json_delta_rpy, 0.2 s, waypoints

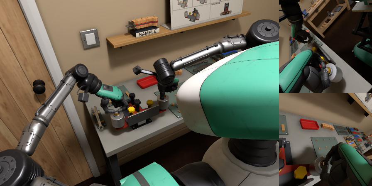R 471 -90 134, 2 0 -100, 69 -73 1, 3, tips 17 34 107, 18 59 108, 6 44 74, -10 40 66, -22 39 59. L 479 132 135, 1 -1 -100, 26 96 -1, 3, tips 17 -34 106, 18 -60 108, 6 -43 74, -10 -40 66, -21 -39 59. Base. Camera -24 263 627, 71 -34 -62, -46 -88 -5

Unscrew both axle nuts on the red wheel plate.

{"right": {"position": {"x": -1.0, "y": 0.0, "z": 0.2}, "rotation": {"roll": 0.2, "pitch": 0.4, "yaw": 2.3}, "grip": 0.01, "thumb": {"thumb_x": 0.5, "thumb_y": 2.0, "thumb_z": -2.5}, "index": {"index_x": 1.0, "index_y": -3.9, "index_z": -3.0}, "middle": {"middle_x": 0.0, "middle_y": 0.1, "middle_z": -0.6}, "ring": {"ring_x": 0.0, "ring_y": 0.5, "ring_z": -1.0}, "little": {"little_x": 0.1, "little_y": 0.0, "little_z": -1.0}}, "left": {"position": {"x": -0.7, "y": 0.2, "z": -0.1}, "rotation": {"roll": 0.0, "pitch": 0.1, "yaw": 3.1}, "grip": 0.01, "thumb": {"thumb_x": 0.0, "thumb_y": -2.2, "thumb_z": 0.5}, "middle": {"middle_x": 0.4, "middle_y": -0.2, "middle_z": 0.1}, "ring": {"ring_x": -0.1, "ring_y": 0.0, "ring_z": -0.2}, "little": {"little_x": 0.3, "little_y": 0.0, "little_z": 0.0}}}
